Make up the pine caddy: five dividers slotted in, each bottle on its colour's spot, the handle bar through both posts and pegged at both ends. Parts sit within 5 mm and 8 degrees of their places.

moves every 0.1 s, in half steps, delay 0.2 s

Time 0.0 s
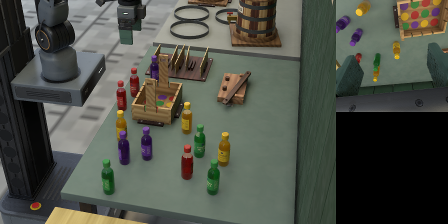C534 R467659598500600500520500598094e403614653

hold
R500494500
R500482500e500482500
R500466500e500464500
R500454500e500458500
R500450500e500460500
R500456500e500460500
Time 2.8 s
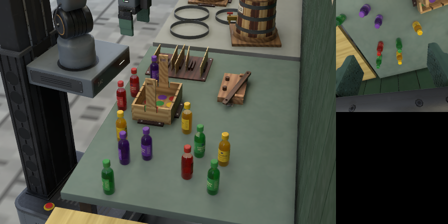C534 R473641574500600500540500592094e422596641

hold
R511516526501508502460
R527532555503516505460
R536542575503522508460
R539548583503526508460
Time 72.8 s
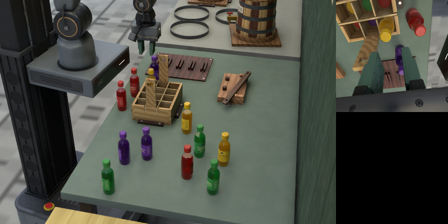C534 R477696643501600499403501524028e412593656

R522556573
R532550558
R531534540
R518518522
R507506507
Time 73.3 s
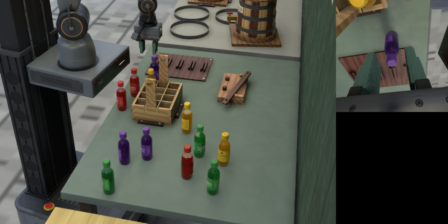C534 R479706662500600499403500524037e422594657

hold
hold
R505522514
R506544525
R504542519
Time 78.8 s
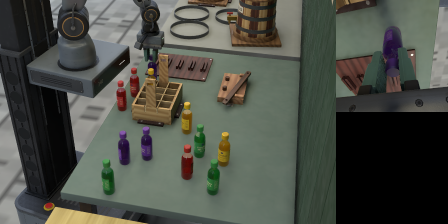C534 R480715666501600499403501524020e433597659

R472410461
R474410460
R479410456
R484412450
R498418442
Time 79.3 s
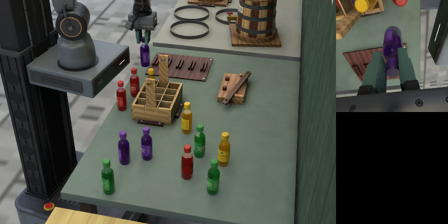C534 R474693657501600500403501524020e405593656

R515424435
R542438438
R562454446
R568486461
R560518474
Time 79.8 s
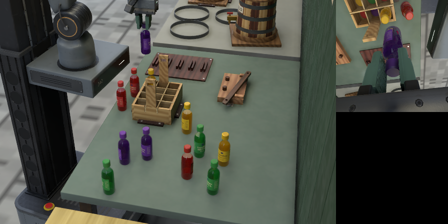C534 R477670640500600500403501524020e397594659

R541552485
R524580493
R513596498
R507600500
R503584500
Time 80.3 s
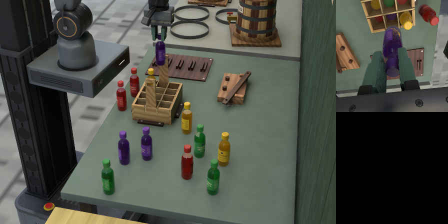C534 R489682635500600499403500524020e415593655

R500560500
R500530500
hold
hold
hold
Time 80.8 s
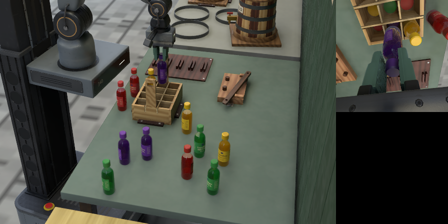C534 R490699635500600499403501524020e427595651

hold
R501512502
R502526503
R502538503
R501544502
R500554500500500500500
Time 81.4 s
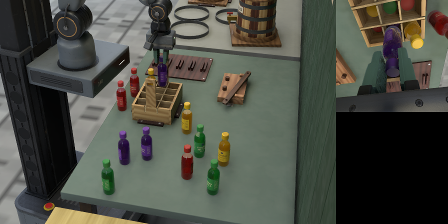C534 R491702635500600499403500524020e429596651

R500558500500500500510
R500544500500500500509
R498522501
R497508500
hold
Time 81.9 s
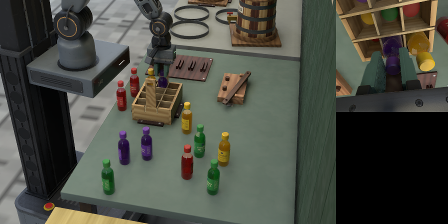C534 R491716635500600499403500524027e440599648

hold
hold
hold
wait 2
R500480500
R499460498
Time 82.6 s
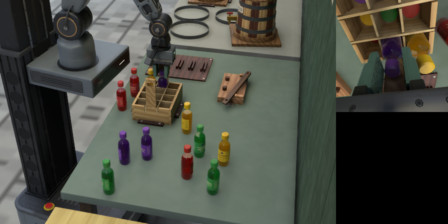C534 R491717635500600499403500524029e441600648

R488458494503496500500
R472468485507490500508
R448482471513484498500
R427494459518478497500
R419502455520474498500
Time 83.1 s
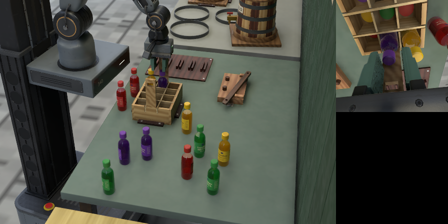C534 R488709634500600502402500520029e432597649

R420504456520472501500
R419504455520472501500
R420504456518474502500
R434504466514480502500
R453504475511484502500
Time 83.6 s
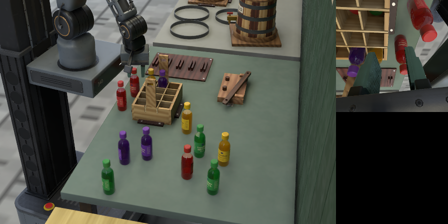C534 R466708622499598521400500496037e423595645

R475502486
hold
hold
hold
R495526511501498502500
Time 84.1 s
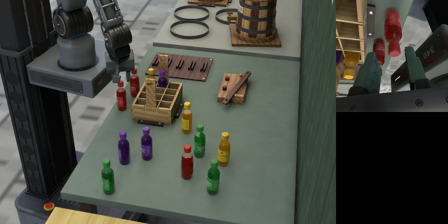C534 R455709616496596529401500484037e422595642

R493546522
R496542515
R499528506500500500480
R498520501
R500516500
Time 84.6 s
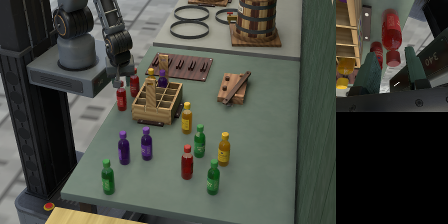C534 R454716619495595529401500483037e426597638

hold
hold
hold
R500500500500500500494
hold
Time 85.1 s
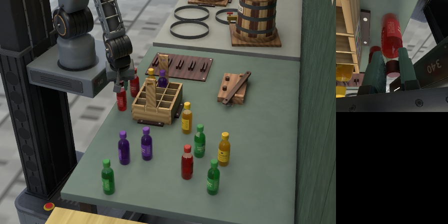C534 R454720619495595529401500483020e429598635

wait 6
R503470500500502500500
R508438501500504500500
R522420504500508500500
R541418503500514500500
R561438496500518500500
R578462489500518500500
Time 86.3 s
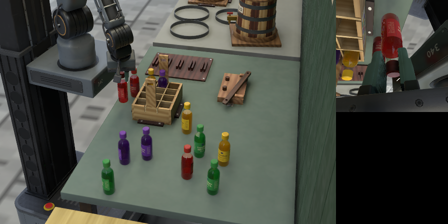C534 R457708619496596529401500487020e422595643

R596482483502518499500
R603496486502518499500
R602502499500520500500
R599502518500520500500
R587500546500518500500
